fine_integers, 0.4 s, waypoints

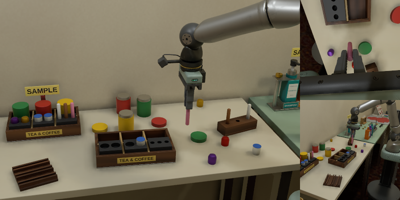R 351 -362 988, 0 0 -100, -7 -100 0, 12. Camera 745 754 1573, -21 -87 -44, -97 23 2
35136,-36196,98833,31382,-1153,-67,1174

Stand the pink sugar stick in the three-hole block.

42149,-33479,96897,31376,-1179,-7,982
